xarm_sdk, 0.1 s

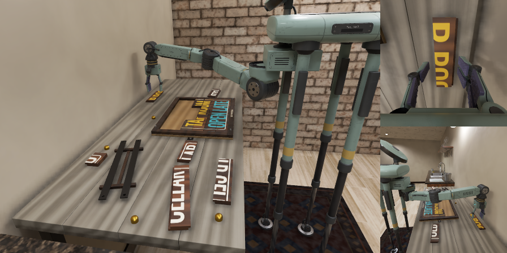R 843 -276 57, 0 0 -100, 100 -2 0, 64. Base. Camera 334 1127 479, 19 -89 -42, -98 -19 -4
arm.set_servo_cartesian([842.7, -275.9, 57.0, -179.8, -0.1, 89.0])
arm.set_gripper_position(454)
base.move(0.0, 0.0, 0.0)

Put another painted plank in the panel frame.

arm.set_servo_cartesian([842.9, -275.9, 56.6, -180.0, 0.0, 89.0])
base.move(-0.1, -0.1, 0.0)
